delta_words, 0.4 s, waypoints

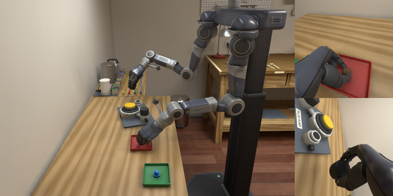R -117 556 1578, -45 89 -1, -42 -23 -88, 43, tips 15 17 124, 24 75 125, 7 75 126, -10 43 56, -22 42 51. L -47 664 1032, -31 86 39, 78 0 62, 7, tips 17 -31 124, 15 -63 125, 6 -45 63, -10 -43 56, -22 -42 51. Base. Camera 692, -1 39 92, 100 3 0

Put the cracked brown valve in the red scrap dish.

R right 0 close 15t502523495i498488498m500489497r500500500l500500500 L right 1 up 13 near 2 tipaway 0 open 14t499512500i500489500m500501503r500501503l500502502 B500500500
